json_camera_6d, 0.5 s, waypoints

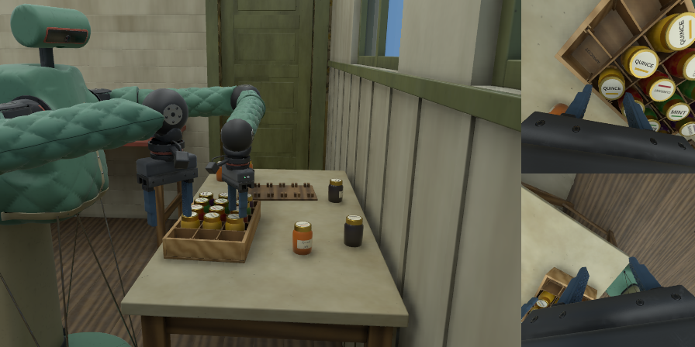R -183 84 906, 0 96 26, -74 18 -65, 70. L -64 100 1239, -1 97 26, -47 -23 85, 55. Base. Camera 526, 0 -97 -26
{"right": {"position": [-0.183, 0.084, 0.906], "rotation": [0.677, 0.198, -0.709, -0.736, 0.176, -0.654], "gripper": 0.070}, "left": {"position": [-0.064, 0.100, 1.239], "rotation": [-0.880, 0.113, -0.461, -0.475, -0.232, 0.849], "gripper": 0.055}, "base": [0.000, 0.000, 0.000]}

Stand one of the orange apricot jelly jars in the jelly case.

{"right": {"position": [-0.183, 0.084, 0.906], "rotation": [0.677, 0.198, -0.709, -0.736, 0.176, -0.654], "gripper": 0.070}, "left": {"position": [0.114, 0.100, 1.202], "rotation": [-0.880, 0.113, -0.461, -0.475, -0.233, 0.849], "gripper": 0.070}, "base": [0.000, 0.000, 0.000]}
